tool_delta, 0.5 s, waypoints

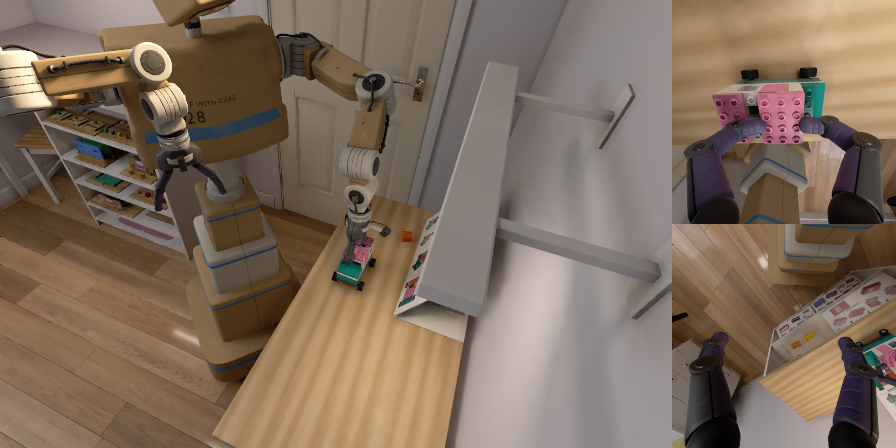R -317 579 670, 0 100 0, 89 0 46, 126, tips 0 -74 146, 0 74 147. L 92 780 690, 2 100 3, -41 3 -91, 33, tips 0 24 127, 0 -26 129. Base. Camera 1660, 3 70 72, 100 -5 0

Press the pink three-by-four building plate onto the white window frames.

R498501501 L501499502498500500485t500497501i500510499 B500500500
